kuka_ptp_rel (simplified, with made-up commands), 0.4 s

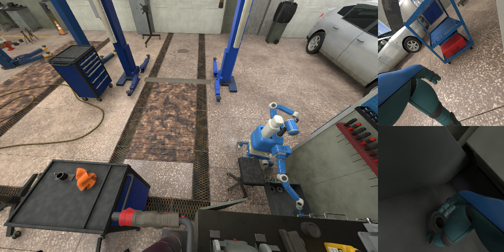R joints 5 61 4 43 -139 39 -145, 388 -829 280, 1 -5 -100, 44 -90 5, 51, tips 15 12 124, 21 77 125, 4 77 125. L joints 52 137 -36 135 102 -60 56, 393 385 700, 0 0 -100, -92 -39 0, 96, tips 15 12 123, 21 -106 124, 4 -106 125. Torso joints 136. Base. Camera -978 -1218 2273, -13 59 -80, 98 22 1

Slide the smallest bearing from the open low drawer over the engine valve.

R: PTP_REL {A1 -0.03, A2 0.01, A3 0.01, A4 0.05, A5 -0.01, A6 0.02, A7 0.03}
R: GRIP(29.8)
R: SET_thumb({thumb_x 1.9, thumb_y 24.4, thumb_z -5.2})
R: SET_index({index_x -0.3, index_y -17.0, index_z -4.2})
R: SET_middle({middle_x -0.3, middle_y -9.8, middle_z -2.5})
